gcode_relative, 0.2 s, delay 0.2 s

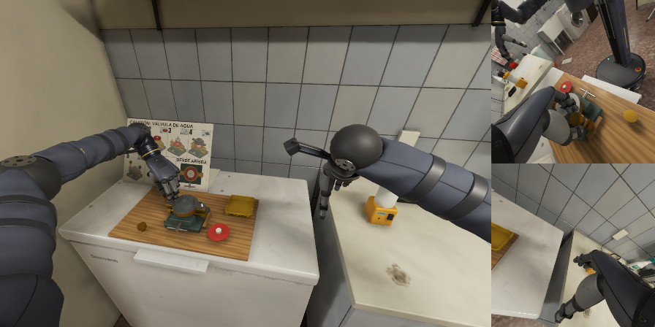R 560 5 222, 0 0 -100, 100 0 0, 96, tips 15 -12 123, 21 106 124, 4 106 125, -13 107 122, -28 104 102. L 495 492 116, 0 0 -100, 21 98 0, 30, tips 15 -25 124, 24 -69 125, 7 -69 126, -10 -40 66, -21 -39 60. Base. Camera 132 37 555, 78 34 -52, 40 -92 0

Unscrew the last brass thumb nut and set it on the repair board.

T2 G91 G1 X-0.5 Y-0.9 Z-1.7 A0.0 B0.0 C0.0 S18.9
T2 M100 (thumb) -0.4 1.0 0.0
T2 M100 (index) 0.0 2.2 0.1
T2 M100 (middle) 0.0 1.1 -0.9
